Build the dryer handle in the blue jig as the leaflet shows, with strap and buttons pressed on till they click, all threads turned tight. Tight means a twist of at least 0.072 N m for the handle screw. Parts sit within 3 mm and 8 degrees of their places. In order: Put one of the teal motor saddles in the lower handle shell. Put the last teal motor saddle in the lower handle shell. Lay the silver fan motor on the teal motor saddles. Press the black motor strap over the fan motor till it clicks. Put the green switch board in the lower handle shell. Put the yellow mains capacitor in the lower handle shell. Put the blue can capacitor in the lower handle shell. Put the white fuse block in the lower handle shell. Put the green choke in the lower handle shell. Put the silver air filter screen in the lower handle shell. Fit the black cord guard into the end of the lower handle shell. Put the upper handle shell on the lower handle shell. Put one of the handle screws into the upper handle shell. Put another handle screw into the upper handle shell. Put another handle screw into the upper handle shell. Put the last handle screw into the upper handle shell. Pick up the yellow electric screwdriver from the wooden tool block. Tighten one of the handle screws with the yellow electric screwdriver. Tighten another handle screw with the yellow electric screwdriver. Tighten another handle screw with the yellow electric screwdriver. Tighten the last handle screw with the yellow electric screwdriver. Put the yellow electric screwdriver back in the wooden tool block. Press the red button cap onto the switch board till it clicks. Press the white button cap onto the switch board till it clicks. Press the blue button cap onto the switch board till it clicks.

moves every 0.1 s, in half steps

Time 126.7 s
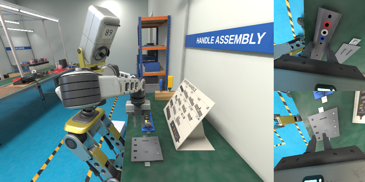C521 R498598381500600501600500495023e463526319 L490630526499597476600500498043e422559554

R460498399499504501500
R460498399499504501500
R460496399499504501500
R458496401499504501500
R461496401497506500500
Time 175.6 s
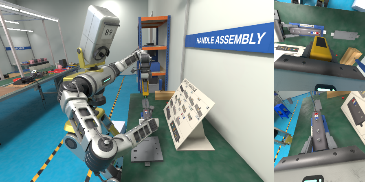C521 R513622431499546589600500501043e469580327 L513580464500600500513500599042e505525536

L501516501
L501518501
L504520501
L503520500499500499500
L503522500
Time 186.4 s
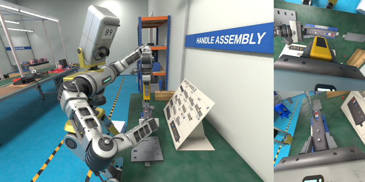C521 R513622431499547588600500501043e469580327 L513578437500600501510499599042e516515511

L500512458499506499500
L500508480
L501502496500502500500
hold
hold
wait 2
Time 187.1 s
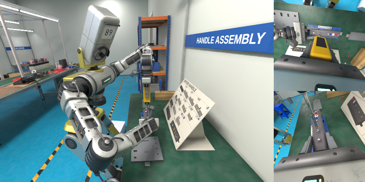C521 R513622431499547588600500501043e469580327 L513579434500600500513500599042e517515505

L501498499
hold
hold
L500500500
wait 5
L499500501
L497502503
L499504501
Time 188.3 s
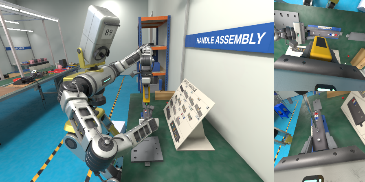C521 R513622431499547588600500501043e469580327 L513580434500600500513500599042e517515505

L500504500
L500506500
L500506500
L501508501
L501508501
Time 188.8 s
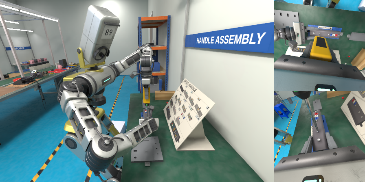C521 R513622431499547588600500501043e469580327 L513581434501600500513500599042e518515505

L501510501
L500512500
L499514501
L500516503
hold
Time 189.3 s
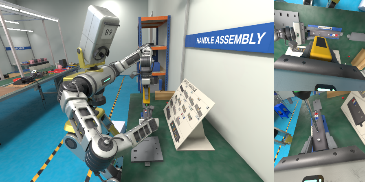C521 R513622431499547588600500501043e469580327 L513581434501600500513500599042e518515505

L501518501
hold
hold
L500518503
L500520503
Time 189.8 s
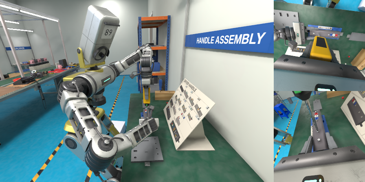C521 R513622431499547588600500501043e469580327 L513581434501600500512500599042e518516505

hold
hold
L500520503
hold
L501520501
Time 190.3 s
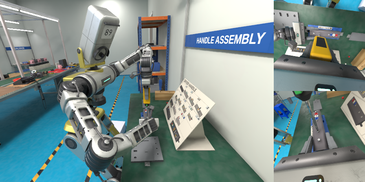C521 R513622431499547588600500501043e469580327 L513582434501600500512500599042e518516505

hold
L500520503
L500520503
hold
hold
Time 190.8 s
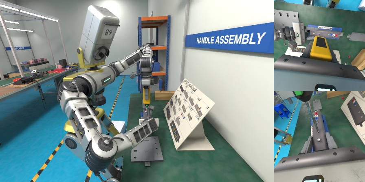C521 R513622431499547588600500501043e469580327 L513582434501600500512500599042e518516505

hold
hold
hold
hold
hold
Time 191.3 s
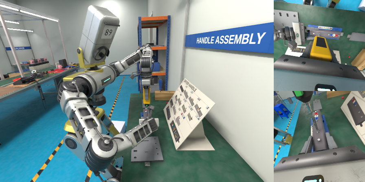C521 R513622431499547588600500501043e469580327 L513582434501600500512500599042e518516505

hold
hold
hold
hold
hold
